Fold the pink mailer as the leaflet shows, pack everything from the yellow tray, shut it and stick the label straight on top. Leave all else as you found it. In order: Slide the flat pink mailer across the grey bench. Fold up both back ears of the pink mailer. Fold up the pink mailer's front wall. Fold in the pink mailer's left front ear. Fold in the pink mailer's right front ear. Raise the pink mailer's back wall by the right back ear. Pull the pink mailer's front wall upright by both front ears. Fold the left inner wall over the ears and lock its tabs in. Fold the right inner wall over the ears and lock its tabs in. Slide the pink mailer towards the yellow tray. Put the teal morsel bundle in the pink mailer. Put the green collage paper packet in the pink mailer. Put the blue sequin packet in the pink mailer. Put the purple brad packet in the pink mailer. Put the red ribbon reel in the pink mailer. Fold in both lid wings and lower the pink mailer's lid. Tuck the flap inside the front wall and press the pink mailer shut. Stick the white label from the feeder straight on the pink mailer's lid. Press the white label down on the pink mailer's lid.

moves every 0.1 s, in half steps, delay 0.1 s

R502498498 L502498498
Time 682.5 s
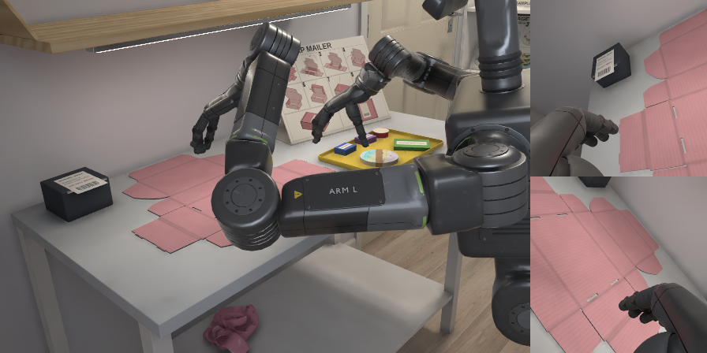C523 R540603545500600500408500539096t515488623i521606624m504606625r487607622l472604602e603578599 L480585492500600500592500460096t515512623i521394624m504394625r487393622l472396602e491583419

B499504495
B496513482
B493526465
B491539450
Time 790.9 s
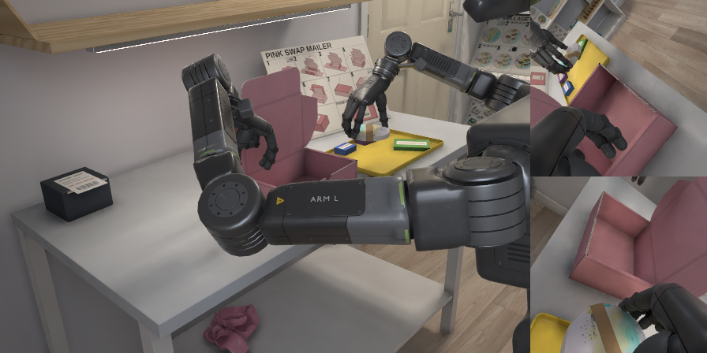C523 R559606576501600501416501446096t515491624i521603625m504601625r488597622l473597606e642587562 L485598498488599508420495441050t515486624i524420625m507421625r490460567l478461560e486585418

R419466414498492500500e432486496 L481488479
R417474417498490500500e428486492 L500496498
R417478415500490502500e424486490
R413490413500490502500
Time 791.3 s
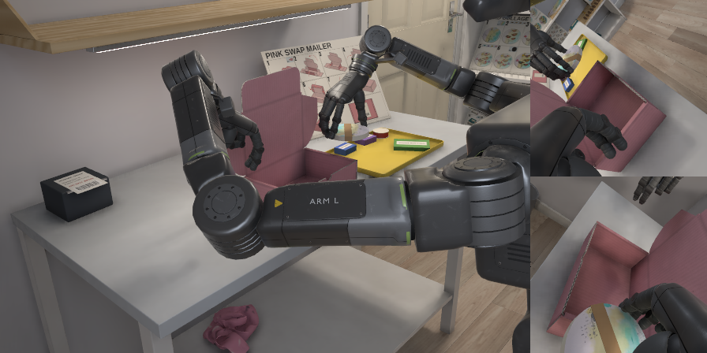C523 R542601559501600500420501441096t515491624i520603625m504601626r488597622l472595607e628584561 L482596495488599508420495441050t515486624i524420625m507421625r490460567l478461560e486584416

R413498411500490502500
R413508415500490500500t500533504
R415518417500488500500
R415528419500488502500
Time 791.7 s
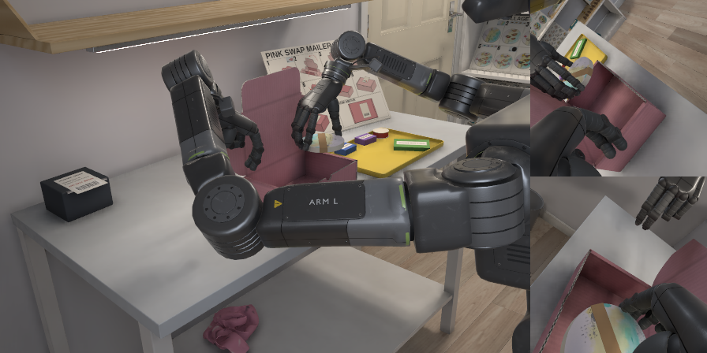C523 R524603541501600500424501435096t515490624i520603625m504601626r488597622l472595607e611584556 L482596495488599508420495441050t515486624i524420625m507421625r490460567l478461560e486584416

R424534424500490502500
R452524451e455502475
R481508481
R502498500500500502500
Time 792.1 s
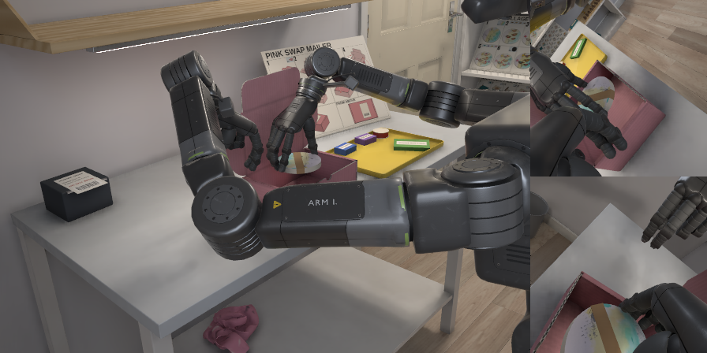C523 R513608531501600500427501431096t515490624i520603625m504601626r488597622l472595607e602585550 L482597495488599508420495441050t515486624i524420625m507421625r490460567l478461560e486584416

hold
hold
R502496500
hold
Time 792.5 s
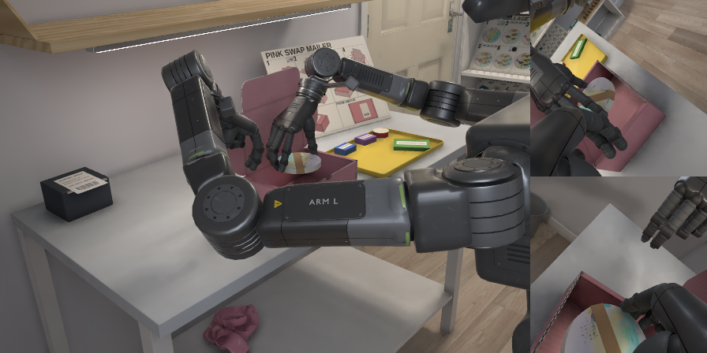C523 R514608531500600500427500431096t515490624i520603625m504601626r488597622l472595607e602585551 L482596495488599508420495441050t515486624i524420625m507421625r490460567l478461560e486584416

R504496502
hold
R504498502
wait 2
R504528500
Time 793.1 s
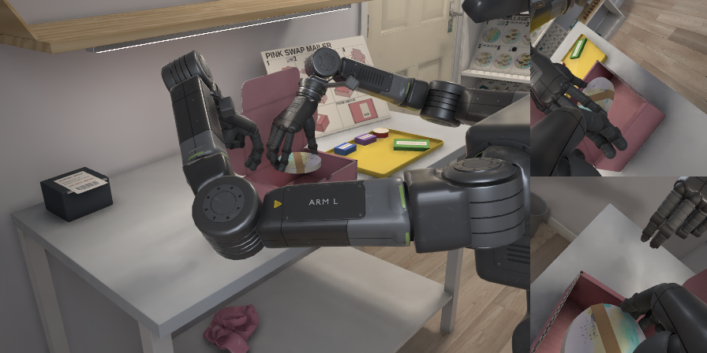C523 R514608531500600500427500431096t515490624i520603625m504601626r488597622l472595607e602585551 L482596495488599508420495441050t515486624i524420625m507421625r490460567l478461560e486584416

R504558500
R504578500t500533504i500478504
R502572502
R504564500
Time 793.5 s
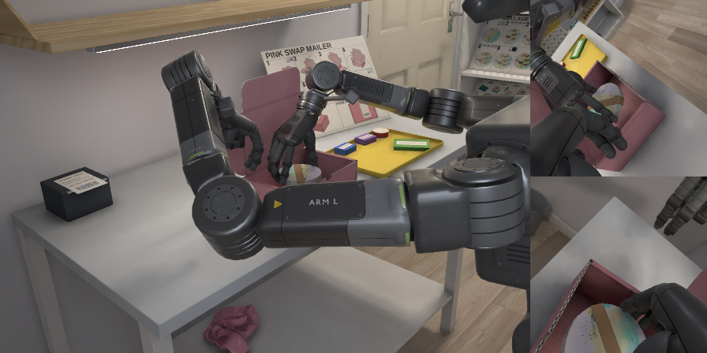C523 R514620532500600500427500431096t514490624i521603625m504601626r488597622l472595607e604593550 L482597495488599508420495441050t515486624i524420625m507421625r490460567l478461560e486584416

R504554500
R502540500
R502528500t500524504i499484503m501492500
R502516498t500508502i499495501m500497500l500501500
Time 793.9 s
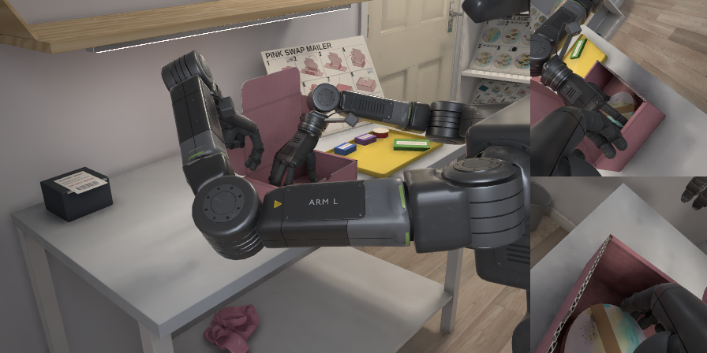C523 R514630532500600500427500431096t514490624i521603625m504601626r488597622l472595607e605598550 L482596495488599508420495441050t515486624i524420625m507421625r490460567l478461560e486584416

Rt500499500i500501500m500501500r500501500
Rr500502500
Rt500499500i500502500m500503501r500503500l500502499
Rt500499500i500502499m500503501r500503500l500502499
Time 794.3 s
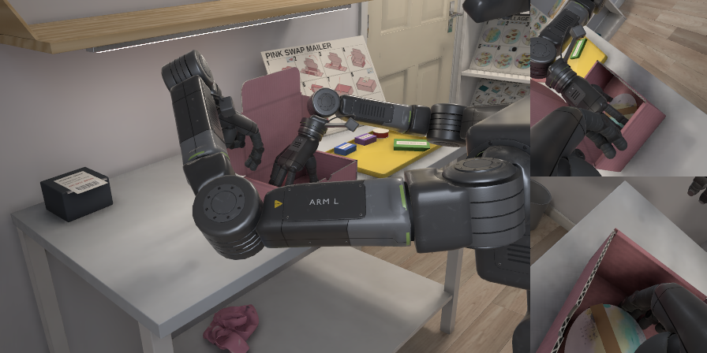C523 R514631532500600500427500431096t514487623i521604625m504601625r488598622l472596606e605598549 L482596495488599508420495441050t515486624i524420625m507421625r490460567l478461560e486584416

Rt500496498i500505497m500508498r500507500l500506497
Rt501495497i500507496m500510497r500511498l500509495
Rt501497498i500509495m500510497l500509495
Rt501500500i500507496m500506498l500504497
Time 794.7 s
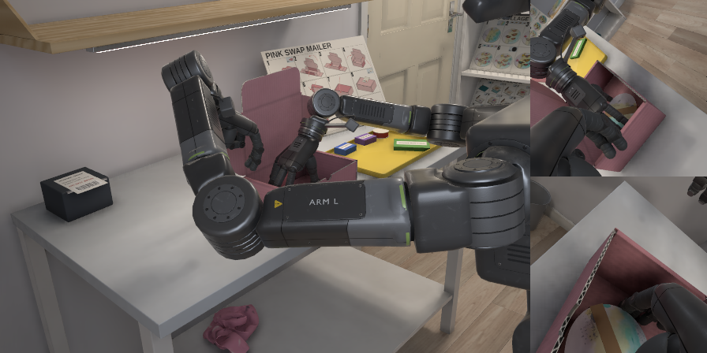C523 R514632532500600500427500431096t514483621i521606624m504610623r488608621l472604602e605599549 L482597495488599508420495441050t515486624i524420625m507421625r490460567l478461560e486584416

Ri500504498l500502498
Ri500501499m500499500
Rm500497501
hold
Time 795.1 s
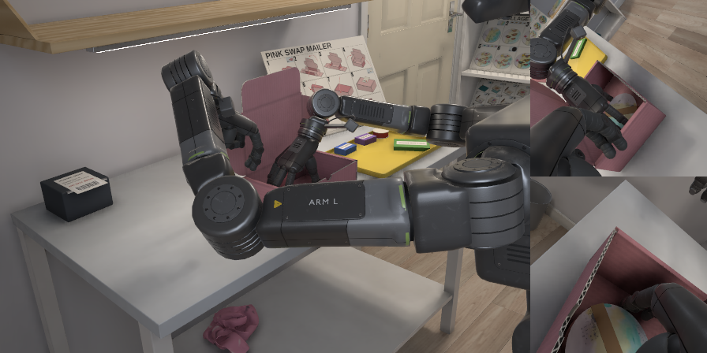C523 R514632532500600500427500431096t515484621i521607624m504613622r488610620l472607600e605598549 L482596495488599508420495441050t515486624i524420625m507421625r490460567l478461560e486584416

Rm500498501
hold
R504488500
R504470500
R504444500e494468506
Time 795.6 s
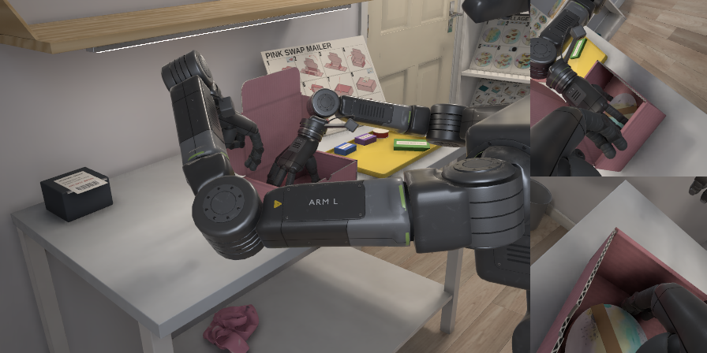C523 R514630532500600500427500431096t515485621i521606624m504610623r488610620l472607600e605597550 L482596495488599508420495441050t515486624i524420625m507421625r490460567l478461560e486584416

R502422500
R502410500
R502404498
R502422498
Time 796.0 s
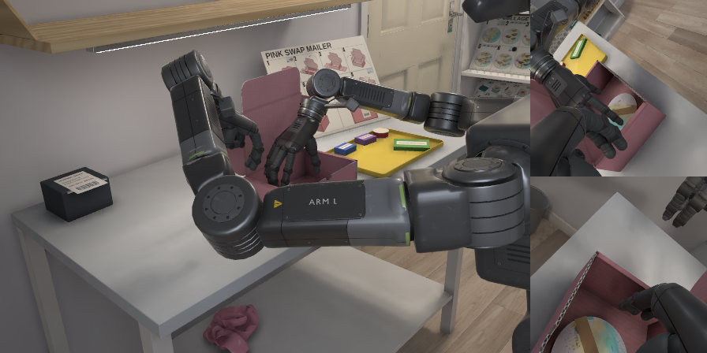C523 R514615532500600500427500431096t515485621i521606624m504610624r488610620l472607600e603588551 L482596495488599508420495441050t515486624i524420625m507421625r490460567l478461560e486584416

R502458500
R504488500
hold
hold
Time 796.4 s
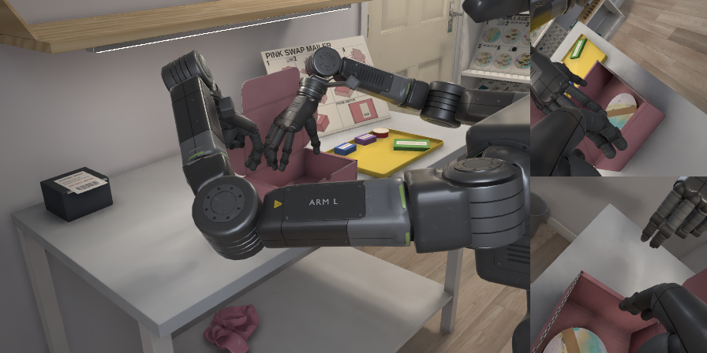C523 R514608532500600500427500431096t515485621i521606624m504610624r488610620l472607600e602586551 L482597495488599508420495441050t515486624i524420625m507421625r490460567l478461560e486584416

hold
hold
hold
R502500500
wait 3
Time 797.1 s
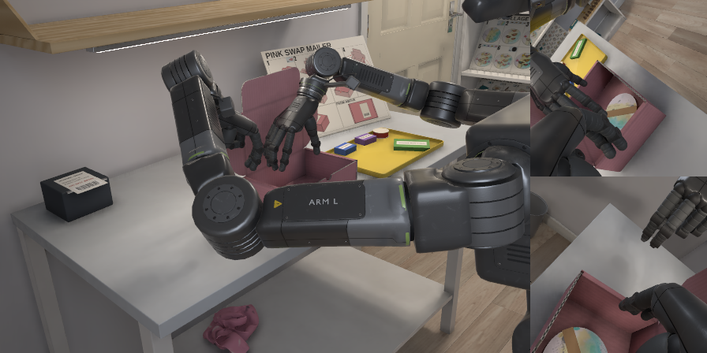C523 R514608532500600500427500431096t515485621i521606624m504610624r488610620l472607600e602586551 L482596495488599508420495441050t515486624i524420625m507421625r490460567l478461560e486584416

hold
Rr500498500
Rt500501501i501502499m500499501r500478502l500492504
Rt500502501i502501500m501497501r500445488l503463507
Rt500503502i503501500m502497502r502435459l506437487
Rm502497501r502456448l506443462
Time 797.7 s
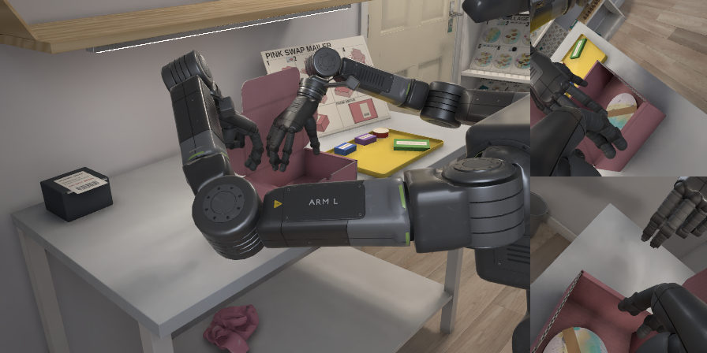C523 R514608532500600500427500431096t515486622i523605624m505608625r488556607l476570605e602586551 L482596495488599508420495441050t515486624i524420625m507421625r490460567l478461560e486584416

Rr502484463l502470455
Rl502494472
Rr501500494l502500492
R510496504500504500500t500506501i500497501m500497500r500500496l501500497
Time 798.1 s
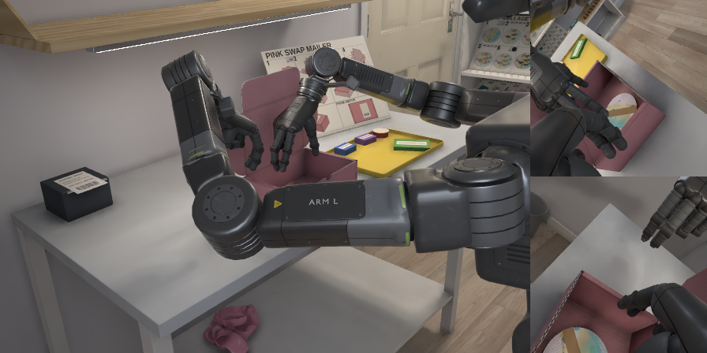C523 R514608532500600500427500431096t515487623i524606624m506606625r490540569l478539562e602586551 L482596495488599508420495441050t515486624i524420625m507421625r490460567l478461560e486584416

R539490531500522500500t500505501i500495501m500495500
R570486560500544500500t500505501m500495500e587502543
R584484575500556500500t500503501i500499500m500499500e608500547
R584488573500562500500t500509502i500497501m500497501r500501498l500500498e605498537
